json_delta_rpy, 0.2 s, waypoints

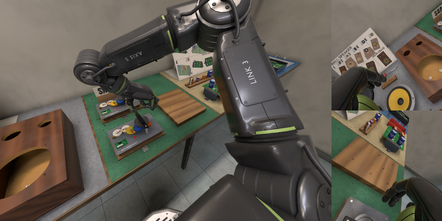R 430 -161 124, 1 -4 -100, -7 -100 4, 50, tips 15 14 124, 24 80 126, 6 79 125, -10 40 64, -21 39 58. L 250 348 353, 0 0 -100, -100 0 0, 96, tips 15 12 123, 21 -106 124, 4 -106 125, -13 -107 122, -28 -104 102. Base. Head -33 42. Camera 91 -43 433, 62 -40 -67, -54 -84 0

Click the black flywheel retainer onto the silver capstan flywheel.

{"right": {"position": {"x": -20.6, "y": -42.8, "z": 34.3}, "rotation": {"roll": 0.8, "pitch": 0.2, "yaw": 0.0}, "grip": 0.53, "thumb": {"thumb_x": 0.1, "thumb_y": -0.7, "thumb_z": 0.0}, "index": {"index_x": 0.0, "index_y": 0.4, "index_z": 0.0}, "middle": {"middle_x": -0.1, "middle_y": 0.3, "middle_z": -0.1}, "ring": {"ring_x": 0.0, "ring_y": -0.3, "ring_z": 0.8}, "little": {"little_x": 0.1, "little_y": 0.0, "little_z": 1.0}}, "left": {"position": {"x": -0.7, "y": -1.2, "z": 0.5}, "rotation": {"roll": 0.1, "pitch": -0.1, "yaw": 0.0}}, "base": {"forward": -0.1, "left": -0.1, "turn_left": 0.0}, "head": {"pan": 0.2, "tilt": 0.0}}
